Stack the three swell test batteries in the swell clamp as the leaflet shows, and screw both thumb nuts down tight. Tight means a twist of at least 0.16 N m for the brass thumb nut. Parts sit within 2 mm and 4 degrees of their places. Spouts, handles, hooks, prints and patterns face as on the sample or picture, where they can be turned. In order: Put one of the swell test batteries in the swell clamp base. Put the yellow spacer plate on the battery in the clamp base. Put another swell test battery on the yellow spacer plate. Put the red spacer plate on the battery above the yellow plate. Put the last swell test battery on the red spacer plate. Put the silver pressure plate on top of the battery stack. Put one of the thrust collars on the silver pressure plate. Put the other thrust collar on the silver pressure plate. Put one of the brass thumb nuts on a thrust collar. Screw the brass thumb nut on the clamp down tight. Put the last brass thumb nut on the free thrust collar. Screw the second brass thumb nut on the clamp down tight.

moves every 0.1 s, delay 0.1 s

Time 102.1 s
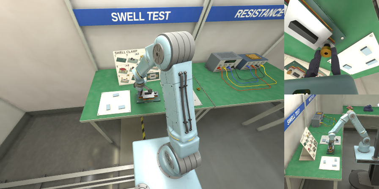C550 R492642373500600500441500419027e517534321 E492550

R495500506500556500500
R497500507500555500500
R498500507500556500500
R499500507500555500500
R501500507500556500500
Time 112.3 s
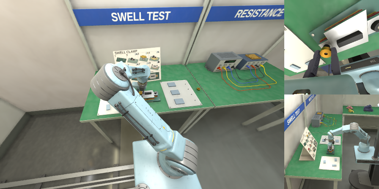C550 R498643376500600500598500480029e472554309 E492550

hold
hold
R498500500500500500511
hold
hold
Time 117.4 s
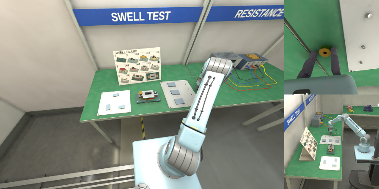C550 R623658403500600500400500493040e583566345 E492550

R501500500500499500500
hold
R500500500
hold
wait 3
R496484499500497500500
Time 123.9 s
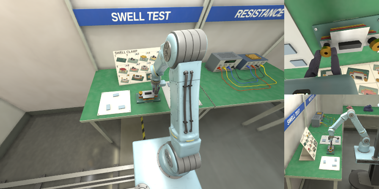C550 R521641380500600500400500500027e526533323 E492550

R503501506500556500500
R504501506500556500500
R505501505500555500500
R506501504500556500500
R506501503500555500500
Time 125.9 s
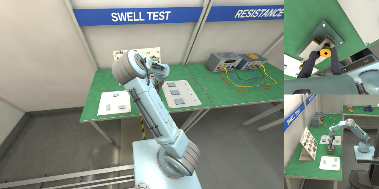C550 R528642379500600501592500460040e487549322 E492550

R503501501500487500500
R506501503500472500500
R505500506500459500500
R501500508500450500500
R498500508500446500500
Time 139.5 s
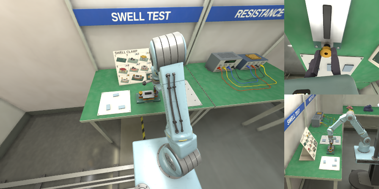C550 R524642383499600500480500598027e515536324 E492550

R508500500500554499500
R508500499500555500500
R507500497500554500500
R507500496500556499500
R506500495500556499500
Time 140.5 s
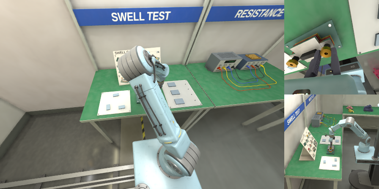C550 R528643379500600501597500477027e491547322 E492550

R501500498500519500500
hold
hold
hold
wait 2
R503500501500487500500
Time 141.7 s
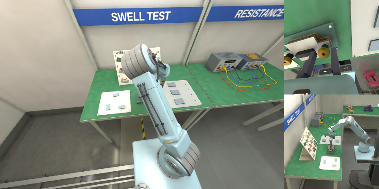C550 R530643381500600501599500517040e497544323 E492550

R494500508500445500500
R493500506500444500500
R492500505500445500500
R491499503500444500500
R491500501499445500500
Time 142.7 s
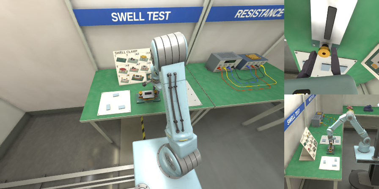C550 R521643383500600500429500571040e521535325 E492550

R496500491500445501500
R498500491500445500500
R500500491500446500500
R501500491500445500500
R504499492500445500500
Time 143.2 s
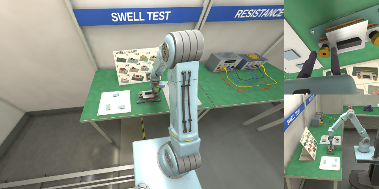C550 R520643379500600500401500485040e528533324 E492550

R505500492500445500500
R507500493500445500500
R508500495500445500500
R509500497500445500500
R509500499500446500500
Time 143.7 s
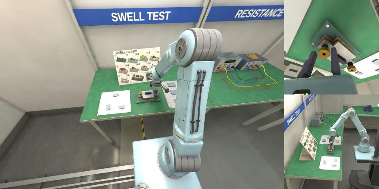C550 R523643375501600500463500407040e539532323 E492550

R509500501500444500500
R509500502500445501500
R508500504500444501500
R507500506500446500500
R503500507500455500500
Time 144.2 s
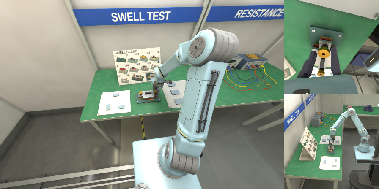C550 R528643376500600501569500427040e552534324 E492550

R500500506500467500479
R499501504500481500500
R498500502
hold
hold
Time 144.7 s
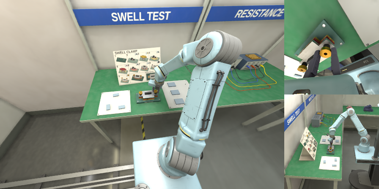C550 R528643379500600501592500462027e555535326 E492550

hold
hold
R500500498500513500490
R499500497499528500500
R498500496499542500500
R496500495500551500500
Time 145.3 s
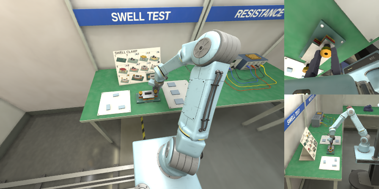C550 R527643378500600500579500438027e552534325 E492550

R495500496500556499500
R494500497500557499500
R494500499500557500500
R494500500500555500500
R494500502500556499500
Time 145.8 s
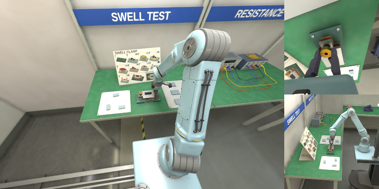C550 R524643377500600500487500401027e541532324 E492550

R495500503499556500500
R496500504500555500500
R496500505500557499500
R498500506499556500500
R499500507500556500500
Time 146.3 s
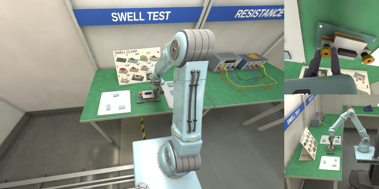C550 R522643378500600500412500452027e533532324 E492550

R501500507500555499500
R502500507500555499500
R504500507500555500500
R505500506500555500500
R506500505500556499500
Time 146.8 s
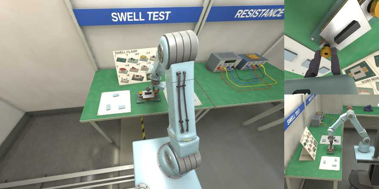C550 R522643382499600500415499553027e524534324 E492550

R507500504500555499500
R508500503500555500500e479506501
R508500501500556500500
R508500500499555499500
R508500499499556499500
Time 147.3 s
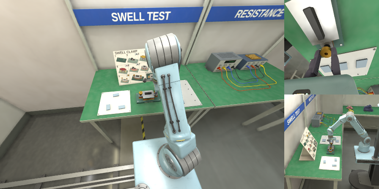C550 R525643383499600501514500599027e511538324 E492550

R508500497500555499500
R507500496500556500500
R506500495500556500500
R505500494500556499500
R503500493500556499500
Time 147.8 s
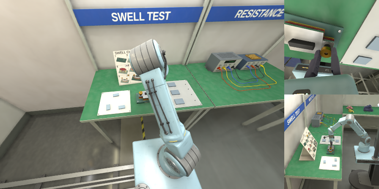C550 R528643381499600501593500538027e498543323 E492550

R502500493500555499500
R501500495500545500500
R500500496500536500500
R500500497500530499500
R500500497500526499500
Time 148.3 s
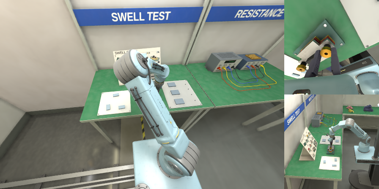C550 R528643379500600501590500456027e486550322 E492550

R499500497500523500500
R499500498499518500500e487512500
R499500499499510500500
hold
hold
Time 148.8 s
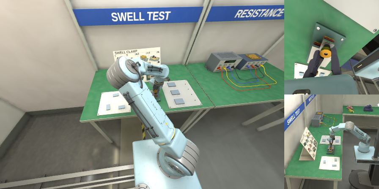C550 R527643378500600500572500430029e481554322 E492550

R500500500500500500511
hold
hold
hold
R500499500
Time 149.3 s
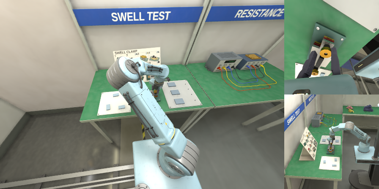C550 R527643378501600500572500430040e481554322 E492550

R501493499e495502497
R502484498e493502494
R504470499e498493490
R509459501500500500532e502490490
R521462503e510490499
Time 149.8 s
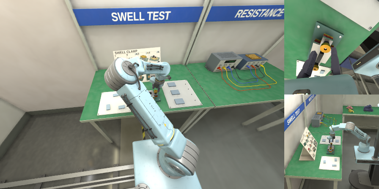C550 R529633377500600500572500430040e480552319 E492550

R530475505
R530486505
R520494503
R511498502
R505499501
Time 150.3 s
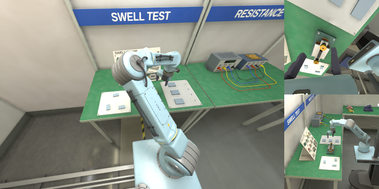C550 R541623379500600500572500430072e488549323 E492550

R502500500
hold
R500500500
hold
hold
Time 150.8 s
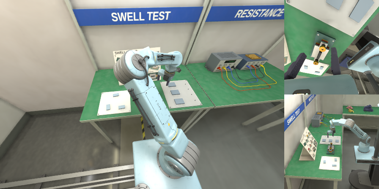C550 R542623379501600500572500430072e488549323 E492550

hold
hold
hold
hold
hold
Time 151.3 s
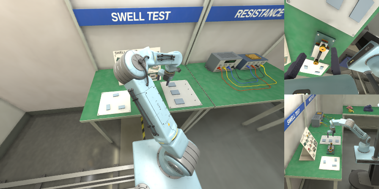C550 R542623379501600500572500430072e488549323 E492550

done
